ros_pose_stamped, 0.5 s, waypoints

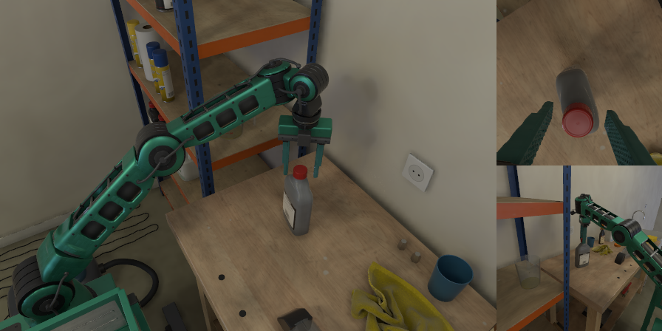R 159 -762 218, 0 0 -100, -63 -78 0, 70. Camera -424 -280 924, 65 -35 -68, -50 -87 -2
pose: {position: {x: 0.1587, y: -0.7620, z: 0.2176}, orientation: {x: 0.944, y: -0.331, z: -0.001, w: 0.002}}
gripper: {position: 0.0702}

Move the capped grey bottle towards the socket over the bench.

pose: {position: {x: 0.1619, y: -0.7571, z: 0.2585}, orientation: {x: 0.994, y: -0.052, z: -0.043, w: 0.083}}
gripper: {position: 0.0672}
